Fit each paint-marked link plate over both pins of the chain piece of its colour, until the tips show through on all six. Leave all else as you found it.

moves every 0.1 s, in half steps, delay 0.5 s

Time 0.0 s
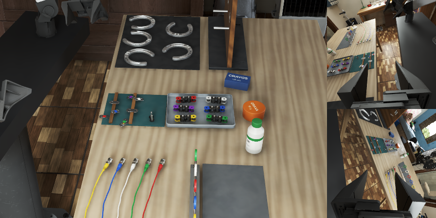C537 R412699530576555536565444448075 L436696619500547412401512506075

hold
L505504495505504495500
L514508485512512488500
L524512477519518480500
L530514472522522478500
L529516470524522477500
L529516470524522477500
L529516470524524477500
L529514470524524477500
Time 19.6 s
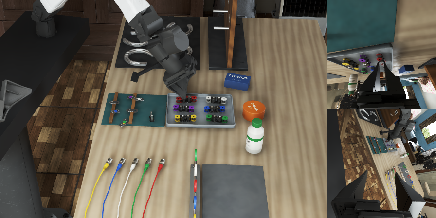C537 R412699530576555536565444448075 L517739583562578493509502600013

L522470488493492495500
L543458470486488488500
L564458458478482482503
L566472451476480480500
L560496461479480483500
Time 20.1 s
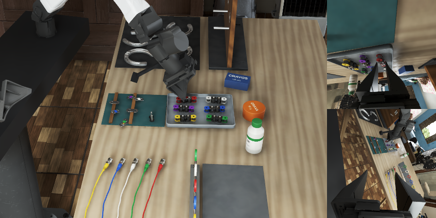C537 R412699530576555536565444448075 L516739583562578493510502600021

L546518473483484487500
L531526482490490492500
L517526491495494495500
L509518494
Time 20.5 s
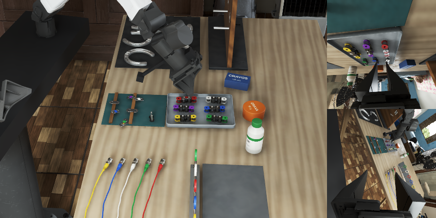C537 R412699530576555536565444448075 L524732578567573491503510599024

L506510497
L504508497
hold
hold
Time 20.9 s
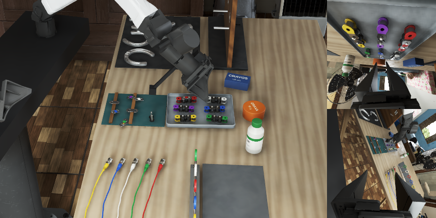C537 R413699530576555535565444448075 L533733572575565490494522597024

hold
hold
hold
L499512496498500500500
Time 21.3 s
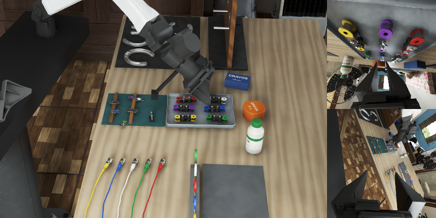C537 R412699530576555536565444448075 L534735571576564490493523597024

L499518494498502502500
L497522494
L495522495
L497518496
L500516500
L495514497
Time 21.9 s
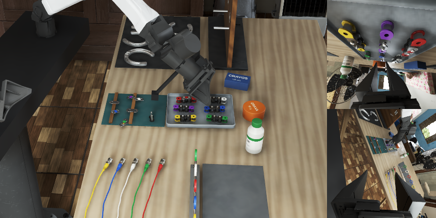C537 R412699530576555536565444448075 L534736571576564490493524597024

L498514502
hold
hold
L496508499500500502486
